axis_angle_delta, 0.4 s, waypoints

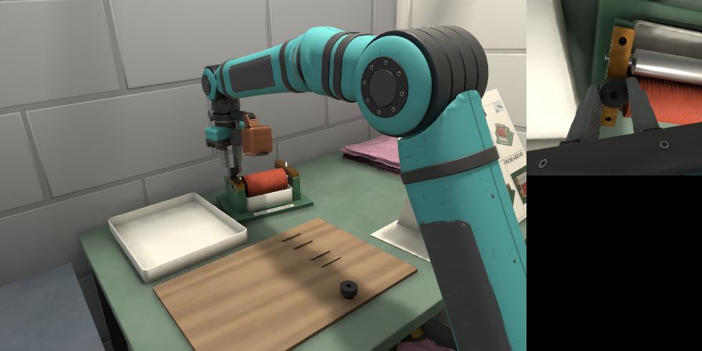R 852 -114 914, 0 0 -100, 7 -100 0, 27. Base. Camera 59 404 1256, 74 -57 -36, -64 -77 -8

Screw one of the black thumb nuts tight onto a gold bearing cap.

position: 0.0 0.0 0.0; rotation: 0.03 0.08 1.00 1.0; gripper: 4.0
base: 0.0 0.0 0.0
